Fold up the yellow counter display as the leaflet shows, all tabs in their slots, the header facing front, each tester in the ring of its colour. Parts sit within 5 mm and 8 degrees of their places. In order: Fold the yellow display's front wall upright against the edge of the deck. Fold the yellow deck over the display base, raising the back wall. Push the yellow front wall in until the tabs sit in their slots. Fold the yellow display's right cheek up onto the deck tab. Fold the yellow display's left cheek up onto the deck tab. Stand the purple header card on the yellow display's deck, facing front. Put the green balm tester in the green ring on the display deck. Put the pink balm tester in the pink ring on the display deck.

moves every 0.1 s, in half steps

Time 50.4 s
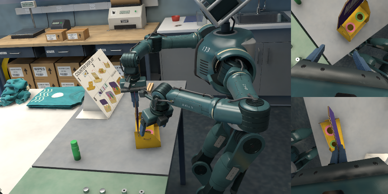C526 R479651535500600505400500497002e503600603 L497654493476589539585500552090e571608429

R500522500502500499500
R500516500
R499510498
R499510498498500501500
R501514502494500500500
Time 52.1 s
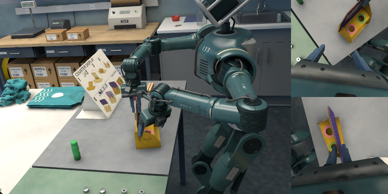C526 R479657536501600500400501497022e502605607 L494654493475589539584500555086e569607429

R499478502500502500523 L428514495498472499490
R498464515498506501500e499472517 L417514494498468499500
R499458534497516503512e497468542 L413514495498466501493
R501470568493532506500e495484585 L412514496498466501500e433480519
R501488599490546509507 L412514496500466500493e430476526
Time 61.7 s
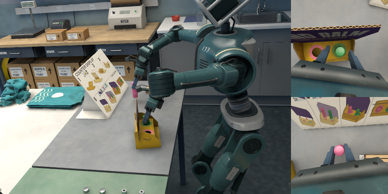C526 R471668628458591501501500600029e539613687 L488670545458590510526501597059e509595469

R538456385500488500500 L521452442502522499500
R538456385500486500500 L515460415502534499512e598482383
R538458383500486500500 L512470397502542499500e627498377
R538458383500486500500 L511474393501546502512
R539458387499486498500 L511474391501546502500
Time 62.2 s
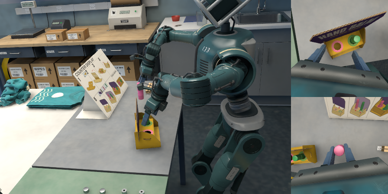C526 R481656597458591495489500599029e521608672 L493660522463590524554500584088e537593440

R538458390500488500500 L510476389500546500500
R537458388500488500500 L511478391500546500500
R538458385500486500500e447466399 L511478397501544502500
R536460386498486501500e458458395 L509482421501534502500
R533464387498486501500e467468391 L506490446500522500500
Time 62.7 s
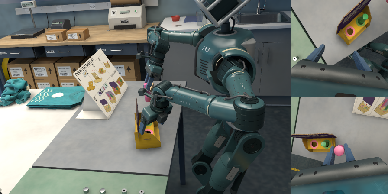C526 R491645566459591490477500597029e506600646 L496654496474589538582500557090e569607429

R520482386500486500500e473488391 L503496472498512499500
R507504384500486500500e482498391
R493528386498488501500e490512397
R482544393498488501500e496520412 L500500500500500500500
R476554413498490501500
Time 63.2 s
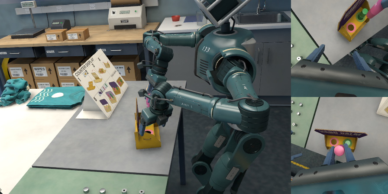C526 R492648535460591486466500594029e501601617 L496653492476589538585500552090e571608429

R476554436
R479550462498498501500
R484542482
R490528493
R496516499
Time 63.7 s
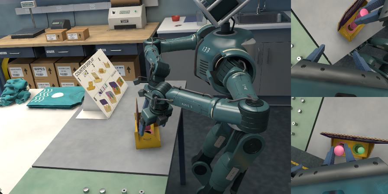C526 R488659525460590484463500593029e502607609 L496653492476589538585500553090e571608429

hold
hold
hold
R500502500
R500506500
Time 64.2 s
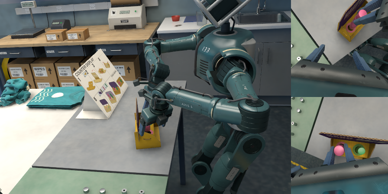C526 R487661525460590484463500593029e502608609 L496653492476589538585500553090e571608429

R498512501
R496518501501498502500
R496524501
R498532501
R500542500
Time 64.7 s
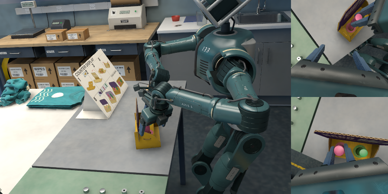C526 R487667526460590484463500593029e502611609 L496653492476589538585500553090e571608429

R500548500
R500546500e502518499
R500540500
R501526502
R500514500
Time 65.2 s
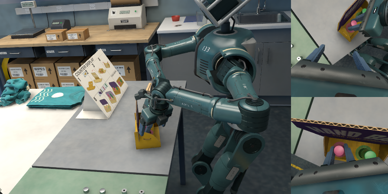C526 R487677526459590484463500593029e502616609 L496653492476589538585500553090e571608429

hold
hold
hold
R501506502501500498511
R502502501501500498517
R505492503500500500500
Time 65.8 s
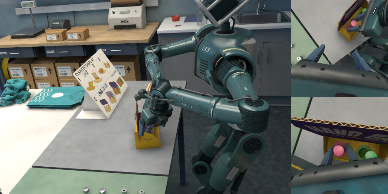C526 R487677526460590485463499593044e502616608 L496653492476589538585500553090e571608429

R509476504500500500516
R519460507
R528446511
R540438518
R549438519e497464511
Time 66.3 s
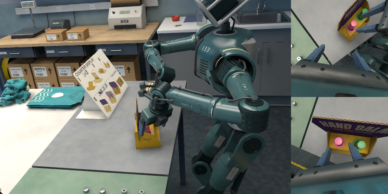C526 R495664529460590484463500593055e502611611 L496653492476589538585500553090e571608429

R542452515499500498500e498470507
R528468511
R514484506
hold
hold
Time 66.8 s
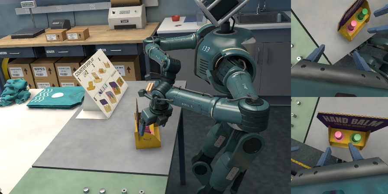C526 R500658531461591484463500593055e501606612 L496653492476589538585500553090e571608429

R500500500
hold
hold
hold
hold
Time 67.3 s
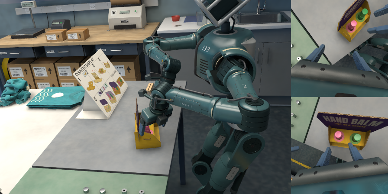C526 R500658531461591484463500593055e501606612 L496653492476589538585500553090e571608429

hold
hold
hold
hold
hold
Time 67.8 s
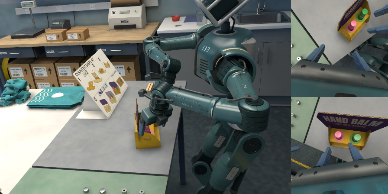C526 R500658531461591484463500593055e501606612 L496653492476589538585500553090e571608429

done
